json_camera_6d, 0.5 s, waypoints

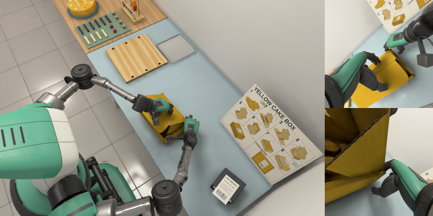R 139 101 1269, 7 17 98, 16 -97 16, 47, tips 15 16 124, 23 78 126, 6 78 125, -10 40 66, -22 40 59. L 1 41 1167, -1 49 87, -85 45 -27, 74, tips 15 0 124, 23 -88 125, 7 -89 125, -10 -40 66, -21 -39 60. Base. Camera 1965, -1 -48 -88
{"right": {"position": [0.139, 0.101, 1.269], "rotation": [-0.986, -0.142, 0.091, 0.156, -0.975, 0.162], "gripper": 0.047, "thumb": [0.015, 0.016, 0.124], "index": [0.023, 0.078, 0.126], "middle": [0.006, 0.078, 0.125], "ring": [-0.010, 0.040, 0.066], "little": [-0.022, 0.040, 0.059]}, "left": {"position": [0.001, 0.041, 1.167], "rotation": [0.522, 0.746, -0.414, -0.853, 0.449, -0.267], "gripper": 0.074, "thumb": [0.015, 0.000, 0.124], "index": [0.023, -0.088, 0.125], "middle": [0.007, -0.089, 0.125], "ring": [-0.010, -0.040, 0.066], "little": [-0.021, -0.039, 0.060]}, "base": [0.000, 0.000, 0.000]}

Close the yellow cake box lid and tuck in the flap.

{"right": {"position": [0.138, 0.102, 1.270], "rotation": [-0.986, -0.139, 0.092, 0.152, -0.975, 0.162], "gripper": 0.046, "thumb": [0.015, 0.016, 0.124], "index": [0.024, 0.076, 0.125], "middle": [0.006, 0.078, 0.125], "ring": [-0.010, 0.040, 0.066], "little": [-0.021, 0.040, 0.059]}, "left": {"position": [0.000, 0.042, 1.171], "rotation": [0.505, 0.752, -0.424, -0.843, 0.536, -0.055], "gripper": 0.059, "thumb": [0.015, -0.011, 0.125], "index": [0.023, -0.083, 0.125], "middle": [0.006, -0.085, 0.125], "ring": [-0.010, -0.040, 0.064], "little": [-0.021, -0.040, 0.058]}, "base": [0.000, 0.000, 0.000]}
